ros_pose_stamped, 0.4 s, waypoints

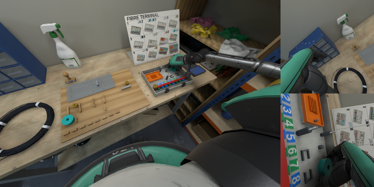R 532 -416 922, 35 -31 -88, 70 71 2, 29, tips 15 16 125, 15 76 126, 6 43 73, -10 41 65, -21 39 59. L 361 378 1301, 0 -1 -100, -99 -16 0, 96, tips 15 12 123, 21 -106 124, 4 -106 125, -13 -107 122, -28 -104 102. Base. Head -18 52. Camera 95 -23 1365, 54 -19 -82, -30 -95 2
right_pose: {position: {x: 0.5315, y: -0.4161, z: 0.9217}, orientation: {x: 0.371, y: 0.897, z: -0.080, w: 0.226}}
right_gripper: {position: 0.0290}
right_thumb: {thumb_x: 0.0148, thumb_y: 0.0155, thumb_z: 0.1247}
right_index: {index_x: 0.0152, index_y: 0.0757, index_z: 0.1259}
right_middle: {middle_x: 0.0064, middle_y: 0.0434, middle_z: 0.0731}
right_ring: {ring_x: -0.0096, ring_y: 0.0406, ring_z: 0.0649}
right_little: {little_x: -0.0210, little_y: 0.0392, little_z: 0.0586}
left_pose: {position: {x: 0.3611, y: 0.3780, z: 1.3014}, orientation: {x: 0.763, y: -0.647, z: 0.003, w: 0.002}}
left_gripper: {position: 0.0960}
left_thumb: {thumb_x: 0.0151, thumb_y: 0.0120, thumb_z: 0.1231}
left_index: {index_x: 0.0211, index_y: -0.1057, index_z: 0.1242}
left_middle: {middle_x: 0.0040, middle_y: -0.1062, middle_z: 0.1253}
left_ring: {ring_x: -0.0125, ring_y: -0.1069, ring_z: 0.1215}
left_little: {little_x: -0.0281, little_y: -0.1044, little_z: 0.1022}
base: {forward: 0.0000, left: 0.0000, turn_left: 0.000}
head: {pan: -0.307, tilt: 0.906}

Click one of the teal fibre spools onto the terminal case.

right_pose: {position: {x: 0.5316, y: -0.4163, z: 0.9230}, orientation: {x: 0.371, y: 0.897, z: -0.080, w: 0.227}}
right_gripper: {position: 0.0351}
right_thumb: {thumb_x: 0.0147, thumb_y: 0.0125, thumb_z: 0.1247}
right_index: {index_x: 0.0153, index_y: 0.0815, index_z: 0.1259}
right_middle: {middle_x: 0.0063, middle_y: 0.0434, middle_z: 0.0732}
right_ring: {ring_x: -0.0097, ring_y: 0.0406, ring_z: 0.0650}
right_little: {little_x: -0.0210, little_y: 0.0392, little_z: 0.0596}
left_pose: {position: {x: 0.3610, y: 0.3779, z: 1.3015}, orientation: {x: 0.763, y: -0.647, z: 0.003, w: 0.002}}
base: {forward: 0.0000, left: -0.0001, turn_left: 0.000}
